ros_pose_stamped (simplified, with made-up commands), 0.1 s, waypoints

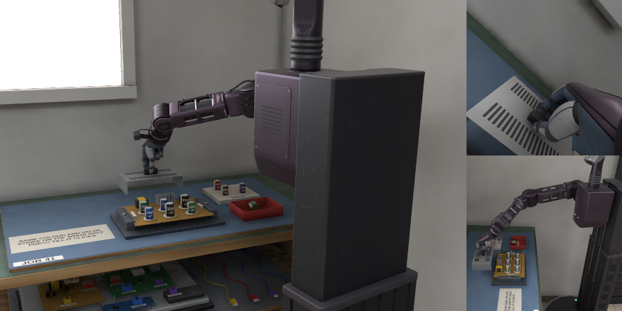R 658 52 127, 3 -1 -100, 99 -16 3, 7, tips 13 29 104, 20 49 105, 5 49 105, -8 32 50, -18 33 44. Base. Camera -791 756 566, 80 -55 -24, -57 -82 1
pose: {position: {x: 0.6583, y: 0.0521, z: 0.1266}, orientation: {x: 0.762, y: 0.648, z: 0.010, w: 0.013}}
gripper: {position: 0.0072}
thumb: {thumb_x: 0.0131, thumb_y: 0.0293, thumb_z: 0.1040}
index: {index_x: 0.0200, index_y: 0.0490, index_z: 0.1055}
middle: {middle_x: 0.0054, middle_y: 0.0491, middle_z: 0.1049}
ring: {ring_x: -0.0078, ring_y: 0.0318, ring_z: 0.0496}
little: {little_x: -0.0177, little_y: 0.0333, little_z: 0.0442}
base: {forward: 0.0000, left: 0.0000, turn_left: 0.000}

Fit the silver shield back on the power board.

pose: {position: {x: 0.6583, y: 0.0521, z: 0.1446}, orientation: {x: 0.765, y: 0.644, z: -0.002, w: 0.002}}
gripper: {position: 0.0000}
thumb: {thumb_x: 0.0207, thumb_y: 0.0724, thumb_z: 0.0729}
index: {index_x: 0.0153, index_y: 0.0246, index_z: 0.0922}
middle: {middle_x: 0.0035, middle_y: 0.0261, middle_z: 0.0900}
ring: {ring_x: -0.0079, ring_y: 0.0317, ring_z: 0.0496}
little: {little_x: -0.0175, little_y: 0.0334, little_z: 0.0441}
base: {forward: 0.0003, left: 0.0004, turn_left: 0.000}
